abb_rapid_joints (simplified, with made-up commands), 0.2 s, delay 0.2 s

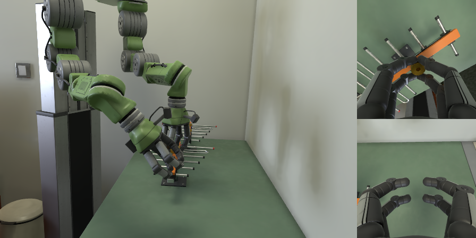R joints 30 -17 78 31 61 -81 51, 608 -336 176, 63 29 -72, 42 -91 0, 22, tips 19 -19 131, 18 19 131, -18 19 131, -18 -19 131. L joints -37 8 67 18 37 -114 149, 481 -106 141, -1 1 -100, -27 -96 0, 0, tips 20 9 144, 18 -6 143, -18 -4 143, -18 7 143. Torso joints 805. Base. Camera 907 -942 444, -44 88 -20, 89 45 4
T_ROB_R: MoveAbsJ [29.9,-17.1,78.2,31.4,61.0,-80.6,51.4], v10, fine, tool0;
T_ROB_R: g_MoveTo 22.2;
T_ROB_R: Set_thumb [18.5,-19.1,130.7];
T_ROB_R: Set_index [18.4,19.1,130.9];
T_ROB_R: Set_middle [-18.4,19.1,130.7];
T_ROB_R: Set_ring [-18.4,-19.1,130.8];
T_ROB_L: MoveAbsJ [-37.2,7.7,67.2,17.8,37.4,-113.7,148.9], v10, fine, tool0;
T_ROB_L: g_MoveTo 0.0;
T_ROB_L: Set_thumb [19.7,8.9,143.9];
T_ROB_L: Set_index [18.4,-6.1,142.8];
T_ROB_L: Set_middle [-18.4,-4.4,142.7];
T_ROB_L: Set_ring [-18.4,6.6,143.0];
Set_torso [804.8];
Set_base [0.0,0.0,0.0];

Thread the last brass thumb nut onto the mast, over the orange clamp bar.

T_ROB_R: MoveAbsJ [29.9,-17.0,78.1,31.4,61.0,-80.6,51.4], v10, fine, tool0;
T_ROB_R: g_MoveTo 22.5;
T_ROB_R: Set_thumb [18.5,-19.6,130.6];
T_ROB_R: Set_index [18.4,19.0,131.0];
T_ROB_R: Set_middle [-18.4,19.4,130.5];
T_ROB_R: Set_ring [-18.4,-19.0,130.9];
T_ROB_L: MoveAbsJ [-37.3,8.2,64.7,18.1,36.0,-111.0,147.6], v50, fine, tool0;
T_ROB_L: Set_thumb [18.2,-1.5,138.8];
T_ROB_L: Set_index [18.4,10.1,134.5];
T_ROB_L: Set_middle [-18.4,11.1,134.3];
T_ROB_L: Set_ring [-18.4,-9.7,135.1];
Set_base [0.0,-0.1,0.0];
